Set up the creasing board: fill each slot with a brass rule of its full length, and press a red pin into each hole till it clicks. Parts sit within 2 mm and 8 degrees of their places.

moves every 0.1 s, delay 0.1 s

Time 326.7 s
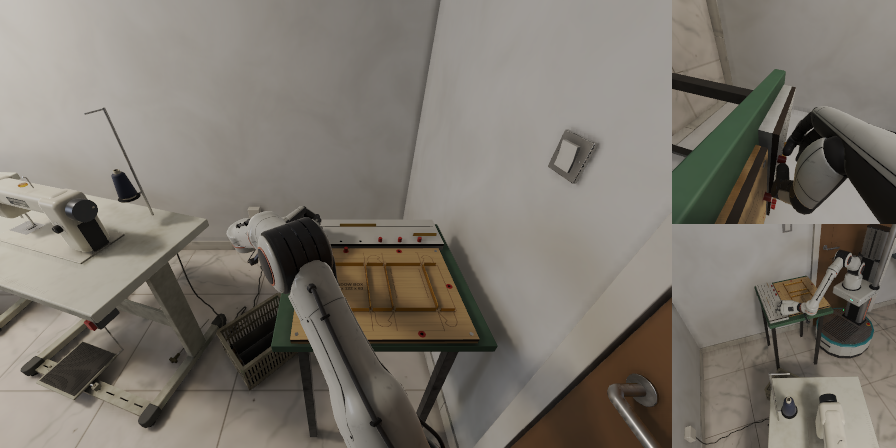C536 R485663443589546503500495600007t524547654i525588657m509562600r486558586l470555578e480579332 E477536

R500498499m499500503r500499506l501500502
R499494499m499500503r500500503l500500502
R498489499r500500503l500500502
R496484499m500500503l500500502
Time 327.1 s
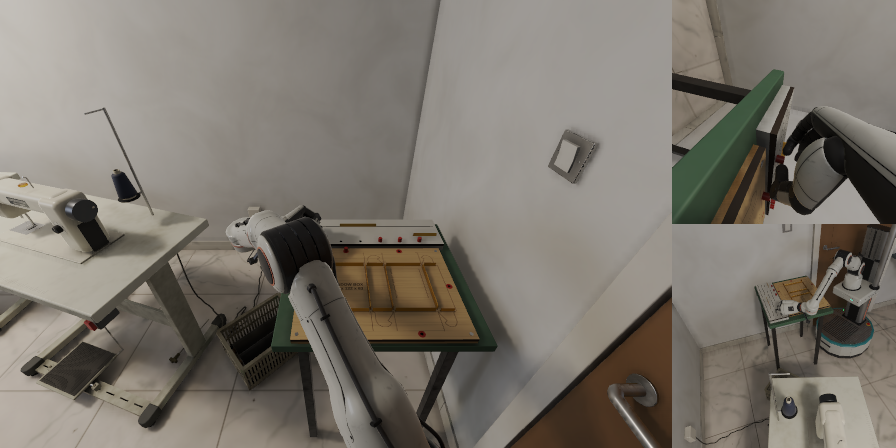C536 R485661443589546503500494600008t525545654i525589657m509561603r486557592l470554581e480579332 E477536

R496483499i500499499m500501502l501501502
R498487500501501501500
R500491500502504504500l500501502
R501491500504508507500i500499500
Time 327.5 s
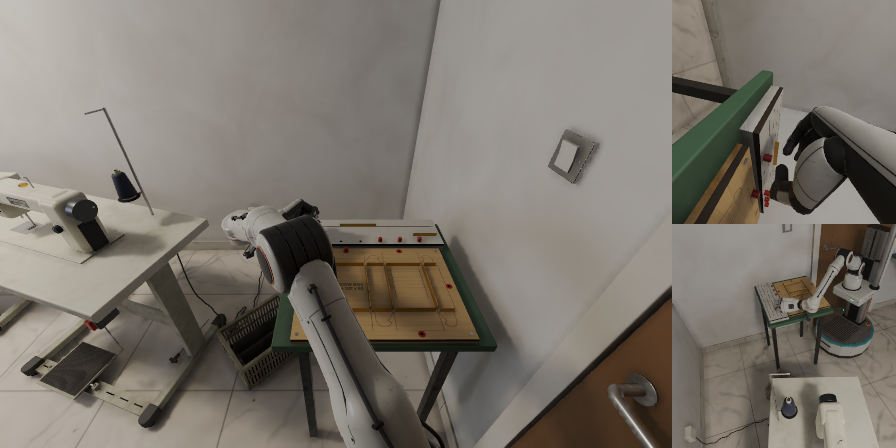C536 R483655443588547502501493600008t525545654i525588657m509562605r486557594l470555584e480577330 E477536

R502491500506510509500
R502494500507511510500
R503496501507512511500
R503497501507512511500
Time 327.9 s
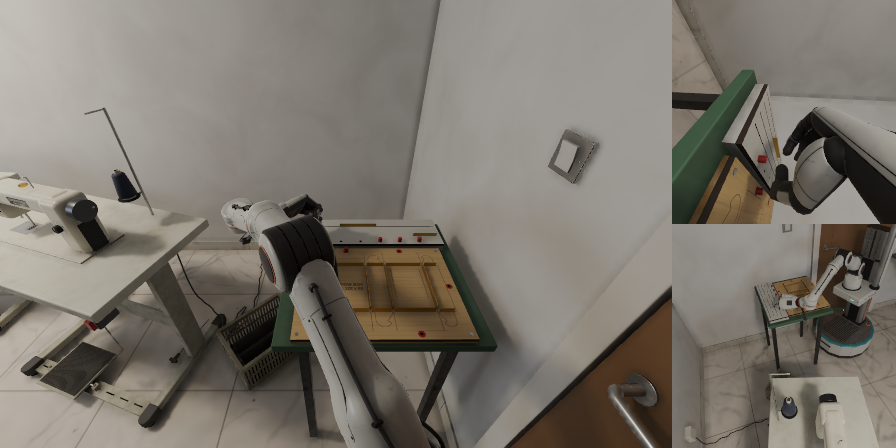C536 R483653443579561492521485597008t525545654i525588657m509562605r486557594l469555585e481578332 E477536

R503497500507512511500
R502497500507512511500
R502497499507512511500
R503497499507513511500
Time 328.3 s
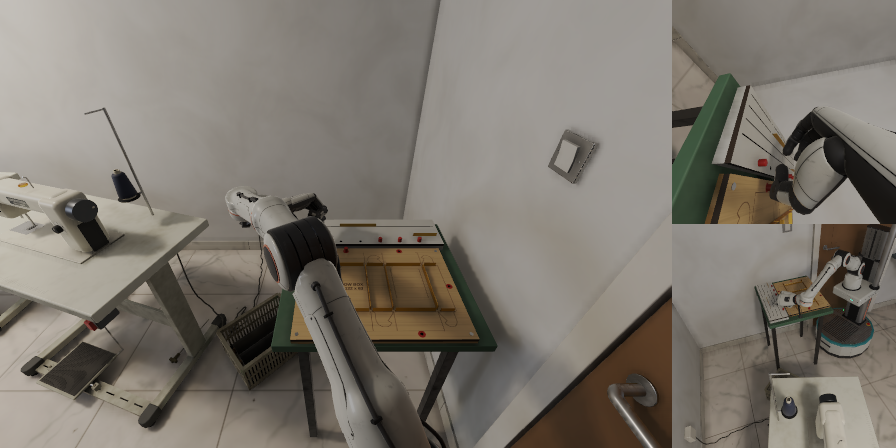C536 R483653443565575486541480589008t525545654i525588657m509562605r486557594l469555585e482579334 E477536

R504497500507513511500
R503498500507512511500
R503498499507512511500
R503497498507512512500
